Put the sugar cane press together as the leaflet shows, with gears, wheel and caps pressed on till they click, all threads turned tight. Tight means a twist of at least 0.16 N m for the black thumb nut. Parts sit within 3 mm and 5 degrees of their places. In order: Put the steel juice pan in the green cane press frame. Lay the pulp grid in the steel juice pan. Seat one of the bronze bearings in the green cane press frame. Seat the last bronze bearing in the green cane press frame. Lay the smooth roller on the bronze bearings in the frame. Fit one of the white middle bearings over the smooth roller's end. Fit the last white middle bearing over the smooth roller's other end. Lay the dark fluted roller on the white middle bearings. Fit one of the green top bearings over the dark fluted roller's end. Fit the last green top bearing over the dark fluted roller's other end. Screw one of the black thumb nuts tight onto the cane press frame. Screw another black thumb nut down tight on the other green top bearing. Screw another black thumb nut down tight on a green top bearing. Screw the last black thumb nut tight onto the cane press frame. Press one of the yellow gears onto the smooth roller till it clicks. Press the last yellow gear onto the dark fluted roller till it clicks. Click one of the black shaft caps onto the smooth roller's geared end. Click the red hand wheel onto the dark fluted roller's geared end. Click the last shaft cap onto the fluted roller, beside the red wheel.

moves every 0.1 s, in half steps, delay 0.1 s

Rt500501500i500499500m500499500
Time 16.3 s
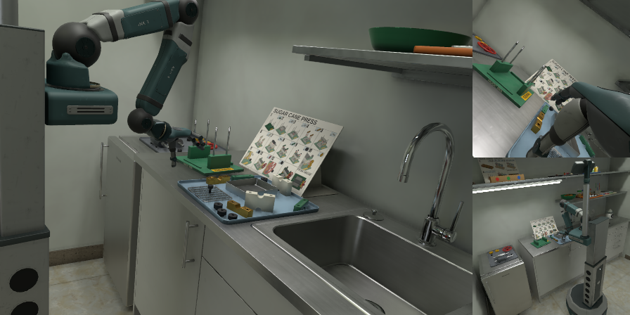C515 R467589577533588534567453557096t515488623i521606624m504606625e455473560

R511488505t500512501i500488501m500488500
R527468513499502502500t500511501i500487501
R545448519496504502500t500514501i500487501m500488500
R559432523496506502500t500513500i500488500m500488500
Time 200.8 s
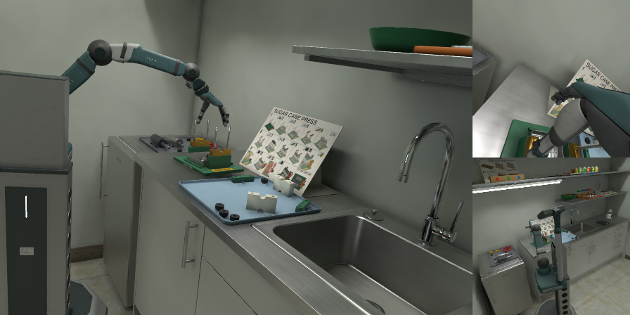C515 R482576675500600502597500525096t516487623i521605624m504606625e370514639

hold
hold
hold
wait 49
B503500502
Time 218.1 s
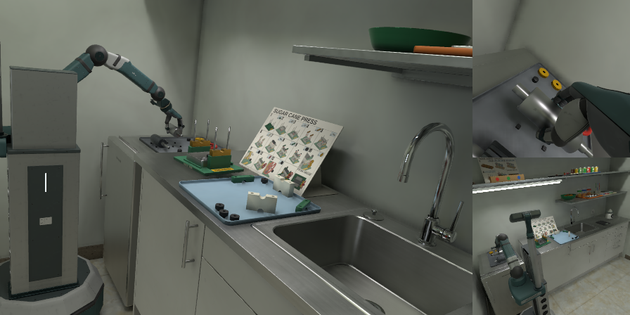C515 R425609782498600503584500554040t515518624i521573625m505574626e340520716

R449394507500494500500t502523495m500490497
R449392509499494502500i499484496
R449392509499492502500t502525494i500483496
R451396508500492500500t502527493i500482495m500489496
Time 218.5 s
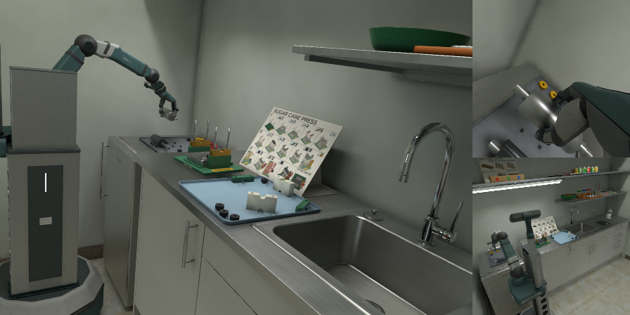C515 R414588784498600503582500558041t515517624i521573625m505574626e329511711

R452398506500494500500t502529492i499480495
R457404504499494502500t502531491i499479494m500488496
R462416504t502533491i499478494
R470432505500496500500m500488496
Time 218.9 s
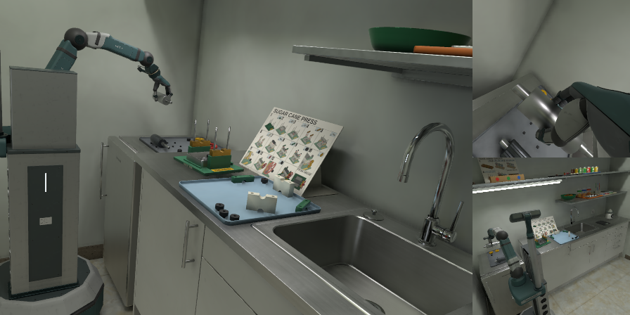C515 R405568785498600503579500562040t515518624i521573625m504573626e320505706

R477448503500496500500
R485464500t502531491i499479494
Rt502530492i500480495
R498490499
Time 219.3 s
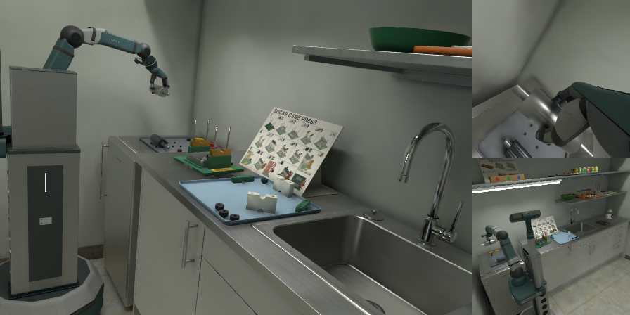C515 R401560786498600503578500563040t515518624i521573625m504573626e316503704

Rt502528492i500481495m500489496
Rt502528493
Rt502527493i499482495
hold
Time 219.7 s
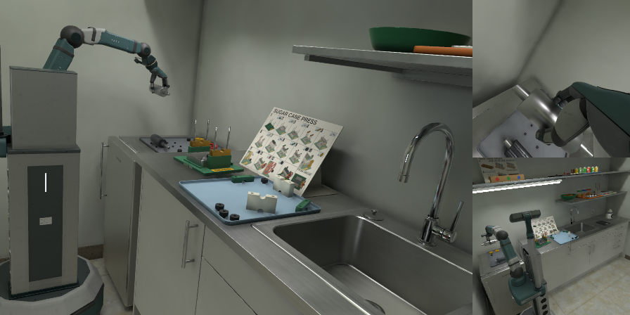C515 R401560786497600503578500563040t515518624i521573625m504573626e316503704

hold
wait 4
B498500500
B493500500
R500492496 B486500500
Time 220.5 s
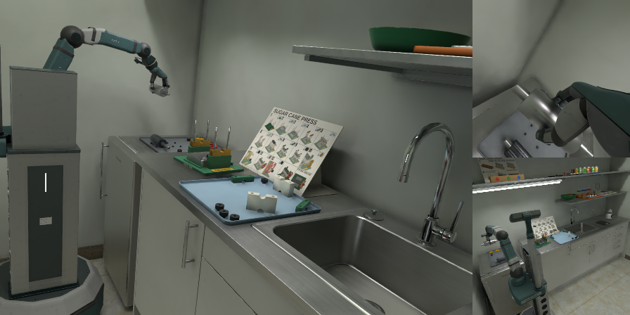C515 R401560786497600503578500563040t515518624i521573625m504573626e316503704

B479500499
B472500499
B464500499
B458500499
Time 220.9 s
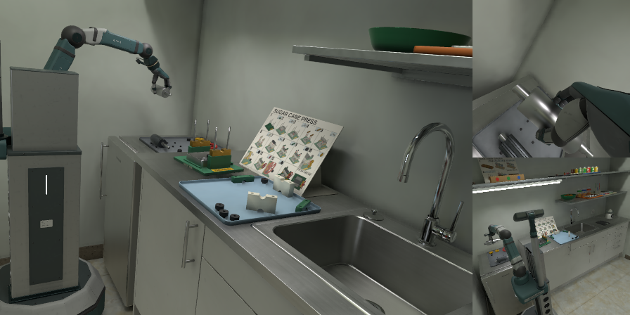C515 R405560779498600503578500563040t515518624i521573625m504573626e320503697

B452500498
B446500498
B441500498
B437500498
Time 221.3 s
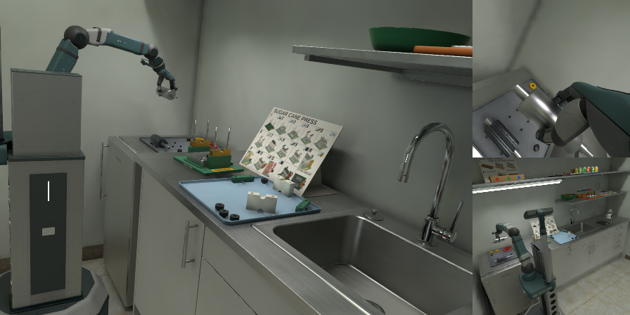C515 R416560761498600503578500563040t515518624i521573625m504573626e331503679

B434500498
B431500498
B429500498
B427500497
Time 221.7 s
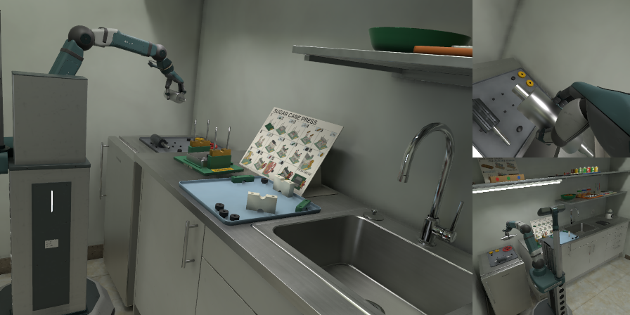C515 R431560736498600503578500562040t515518624i521573625m504573626e345503655

B426500497
B427500497
B428500498
B430500498
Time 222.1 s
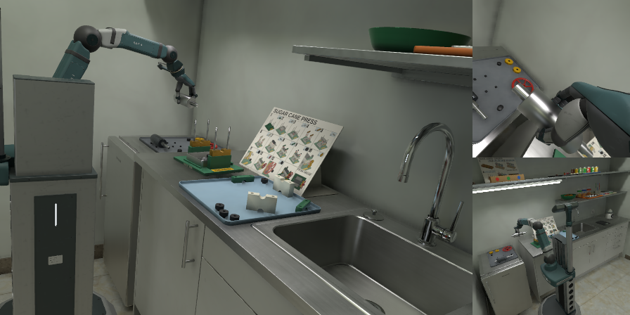C515 R448560708498600503579500562040t515518624i521573625m504573626e361503628

B432500498
B436500497
B439500498
B444500498
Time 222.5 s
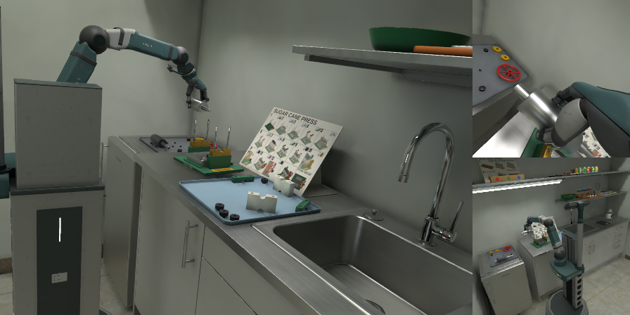C515 R463560682497600503579500561040t515518624i521573625m504573626e376503603

B450500498
B456500498
B461500499
B468500499
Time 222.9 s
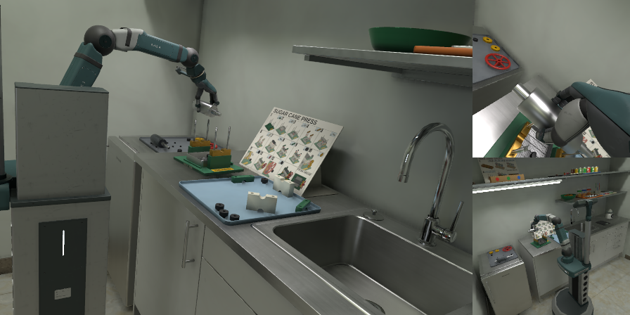C515 R474560663498600503580500561040t515518624i521573625m504573626e387503583

B475500499
B483500500
B490500500
hold
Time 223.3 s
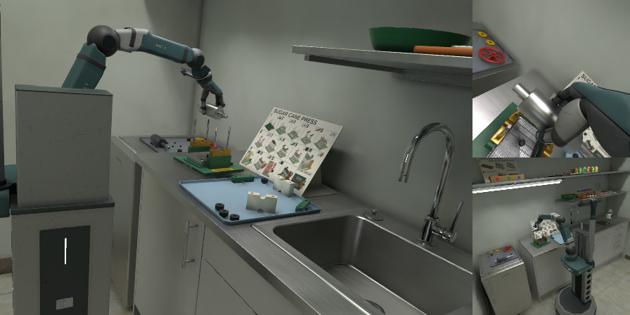C515 R480560652497600503580500560040t515518624i521573625m504573626e393503573

hold
hold
hold
hold
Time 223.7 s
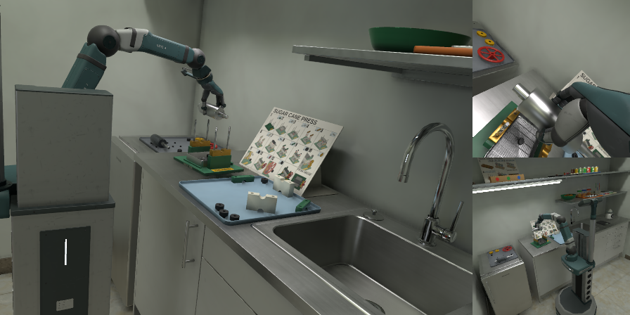C515 R481560652498600503580500560040t515518624i521573625m504573626e393503573

R507510488497498497500
R512530479495496496500
R512546479495496496500
R508550486
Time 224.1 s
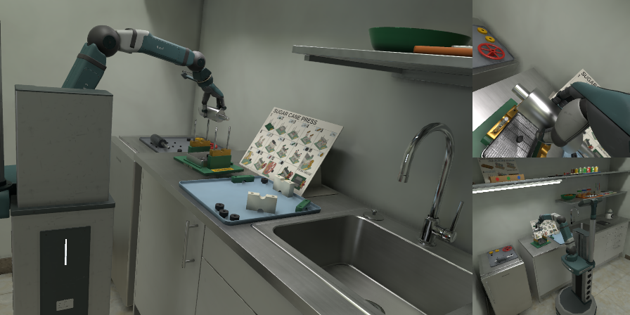C515 R482564650499600501579500562040t515517624i521573625m504573626e394503572

R503552493
R500552496
R500550496
R499546497
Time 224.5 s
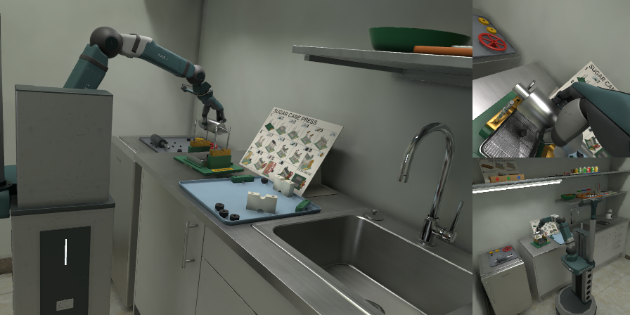C515 R483577648500600500578500562040t515518624i521573625m504573626e395504573

R499536497t502528493i499481495m501489496
R499524497
R499508497
hold
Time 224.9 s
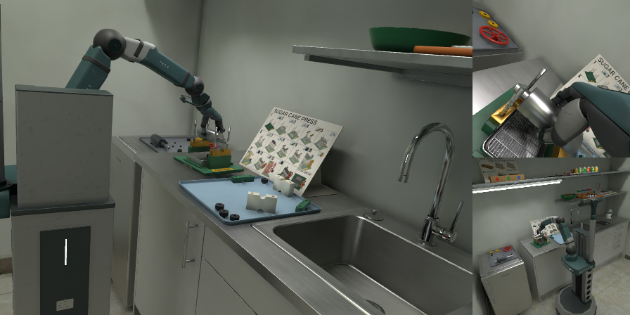C515 R483587648500600500578500562040t515518624i521573625m505573626e397505575

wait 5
R501492498
hold
hold
R499490497
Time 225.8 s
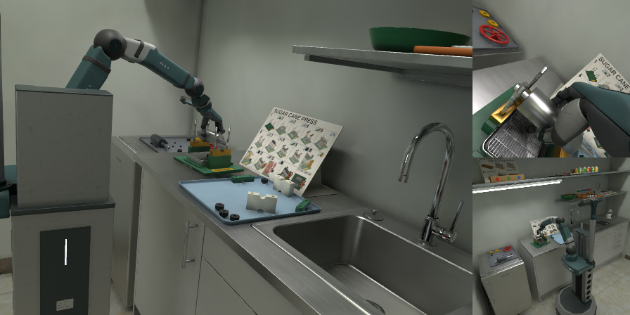C515 R483587648500600500578500562040t515518624i521573625m505573626e398505575

hold
R499492497
R501498498
R501502498
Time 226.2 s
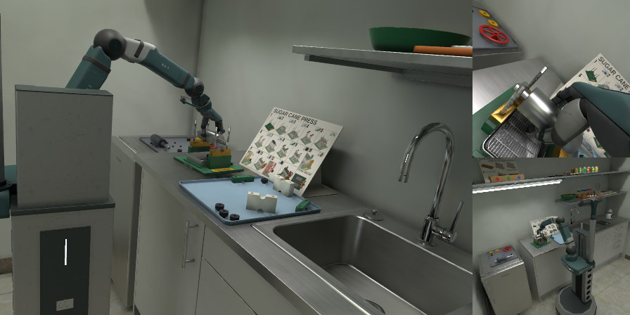C515 R483587648500600500578500562040t515518624i521573625m505573626e398505575

R501504496
R499502497
R499502497
R499504497
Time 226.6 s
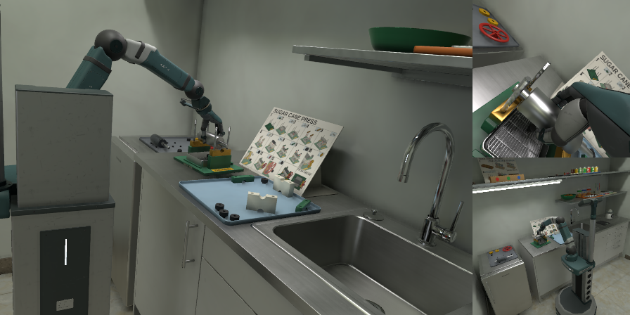C515 R484589648500600500578500562040t515518624i521573625m505573626e398506575

R501504498
R501502498
R498502499
R498504499
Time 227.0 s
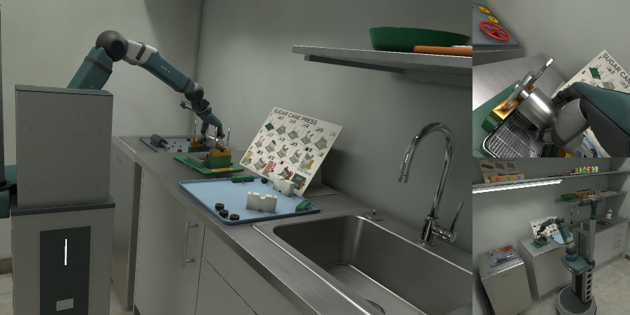C515 R484592648500600500578500562040t515518624i521573625m505573626e399506576

R499504497
R499502497
R499502497
R499504497
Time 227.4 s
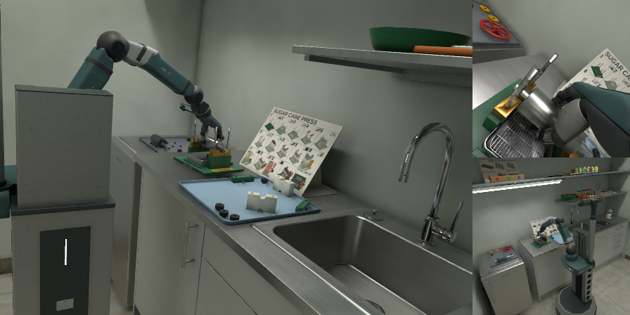C515 R484594648500600500578500562040t515518624i521573625m505573626e399506576

R501502498
hold
hold
R498500499t501519496i500488497m500493497
Rt500505500i500497500m500498500
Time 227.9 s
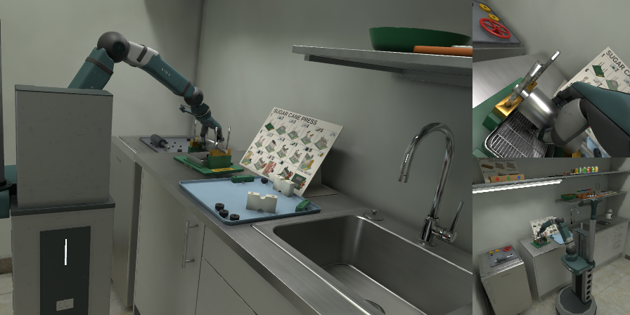C515 R484596648500600500578500562040t516518624i521573625m505573625e400507577

Rt500498500i500502500m500502500
Rt500496500i500503500m500503500
Rt500494500i500506500m500507500
Rt500489500i500513500m500513500
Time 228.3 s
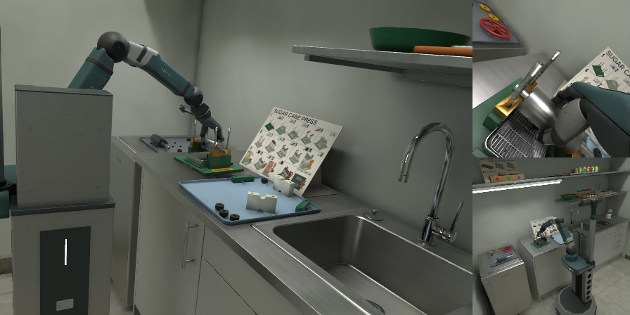C515 R484596648500600500578500562045t515515624i521575626m505575626e400507577

Rt500493500i500510500m500509500
Rt500497500i500506500
Rm499500500
Rt500501500i500499500
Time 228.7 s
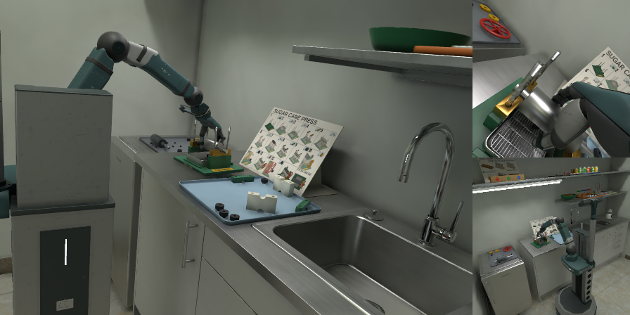C515 R483596648500600500578500562064t515507625i521586626m505586626e400507577

R500492500
R500468500
R499444504500498500500
R492424510500496500500
R488416521500494500500
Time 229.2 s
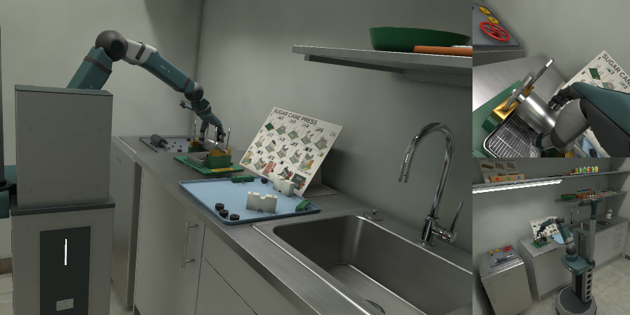C515 R483589648500600500578500563063t515508625i521585626m504585626e398506575

R481414533500492500500
R472414545500490500500
R467418552500490500500
R462426556499488502500
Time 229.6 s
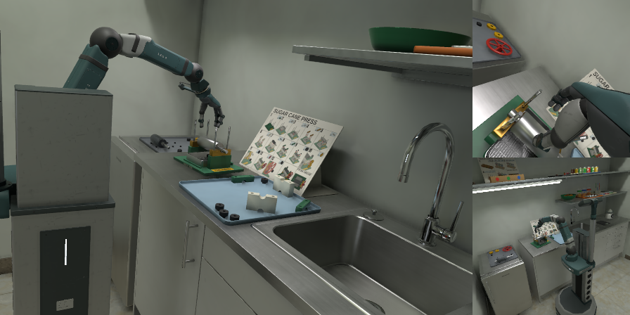C515 R479571654501600500574499567063t515508625i521585626m504585626e395504575

R454438564499486502500
R446450574500484500500
R439466577500482500500
R432480577500482500500
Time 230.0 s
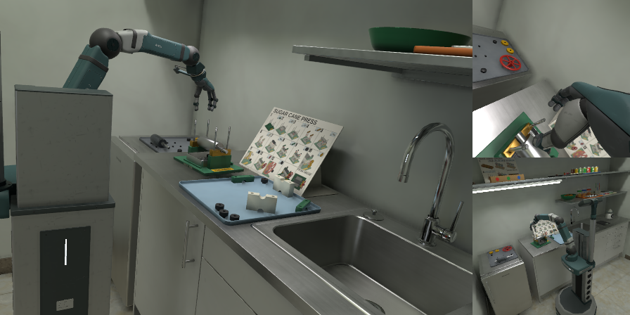C515 R470558668500600499567500574063t515508625i521585626m504585626e393505579

R428494577502482501500
R426500577502482501500
R424506572502482501500
R422510569500482500500
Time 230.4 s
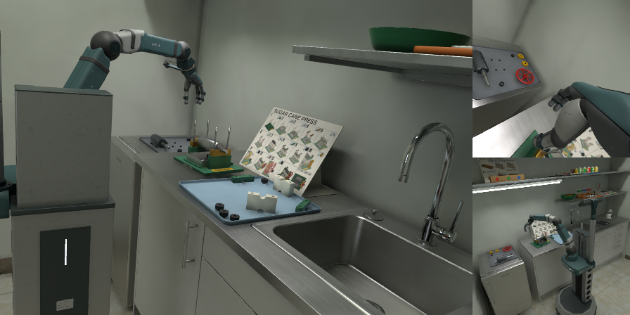C515 R456555683501600499557500582063t515508625i521585626m504585626e392507585

R422514565500484500500
R424518559502484501500
R435518548502486501500
R445516537500490500500
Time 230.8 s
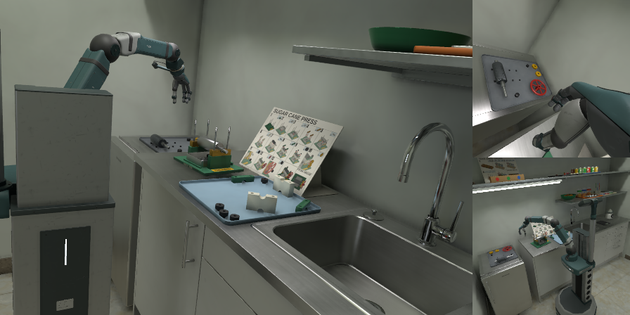C515 R441558697501600500546500589063t515508625i521585626m504585626e389509591

R458512527500492500500
R469508518
R483504511502498501500
R494502504
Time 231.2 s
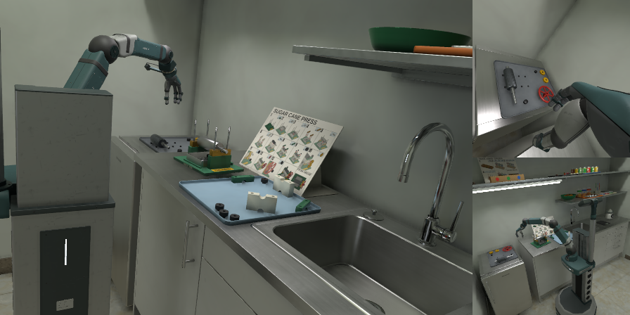C515 R432561703501600500540500592063t515508625i521585626m504585626e387510594

R500500500500500500500
hold
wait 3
R499500502
R499502502
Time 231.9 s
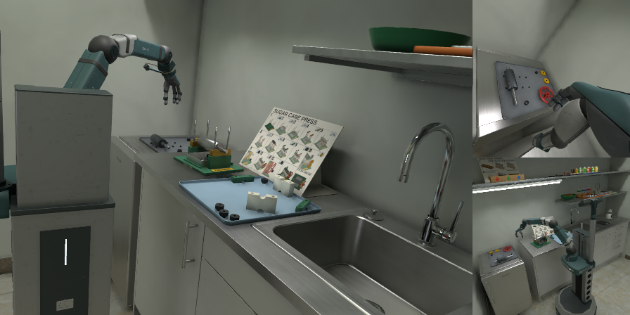C515 R431561703500600500540500592063t515508625i521585626m504585626e387510594

hold
hold
hold
B504500503
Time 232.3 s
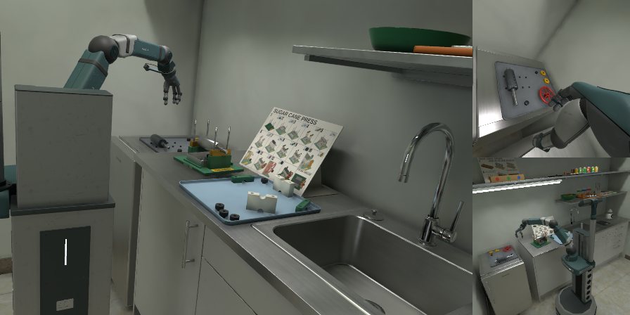C515 R431561704500600500540500592063t515508625i521585626m504585626e387511594

B513500513
B525501525
R496502505 B537501537
R497500503 B547502546
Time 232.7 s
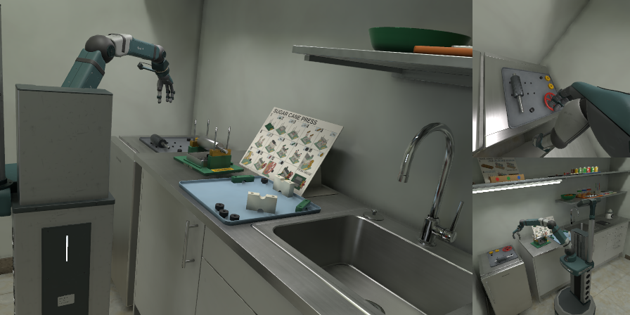C515 R419561712500600500535500594063t515508625i521585626m504585626e382511599

B554503555
R497500501 B561503562
B565504564
B566504566
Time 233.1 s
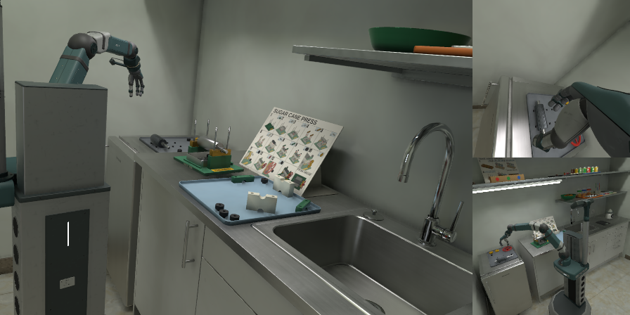C515 R376561737500600500519500598063t515508625i521585626m504585626e360511618

B565504565
B562504560
B557503556
B549502547
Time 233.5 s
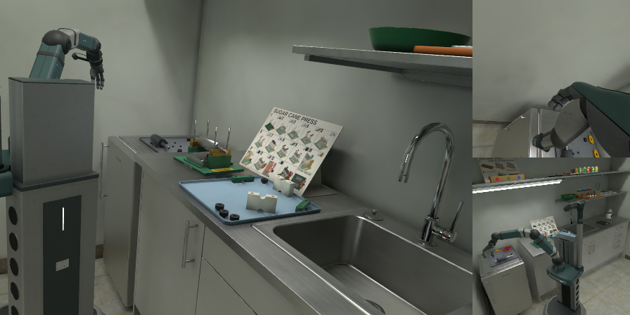C515 R321561756500600500500500600063t515508625i521585626m504585626e329511637

B540502539
B529501529
R502498499 B517501516
R507498499
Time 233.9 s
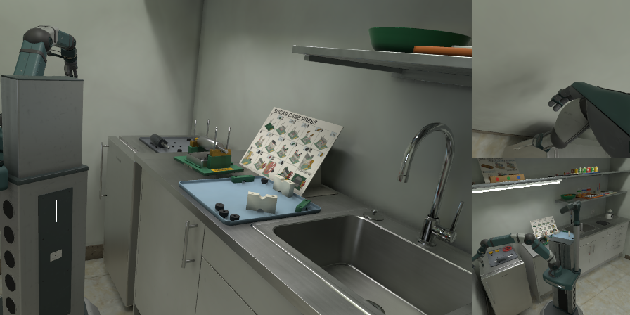C515 R290561763501600500489500599063t515508625i521585626m504585626e307511645

hold
hold
hold
hold
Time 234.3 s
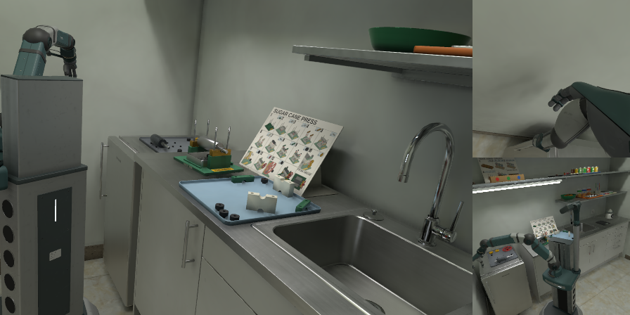C515 R290561763500600500489500599063t515508625i521585626m504585626e306511646

R500500500
hold
hold
hold
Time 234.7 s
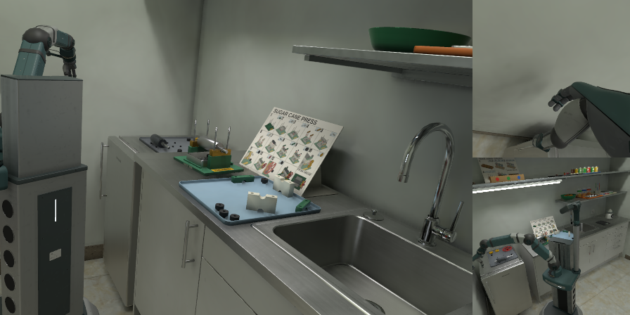C515 R290561763500600500489500599063t515508625i521585626m504585626e306511646

hold
B500500498
B501500494
B502500489
B503500484
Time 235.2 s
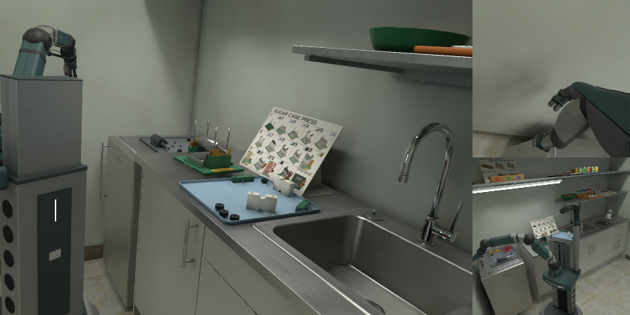C515 R291561763500600500490500599063t515508625i521585626m504585626e306511646

B503500480
B504500475
R503500500 B505500470
B506500466
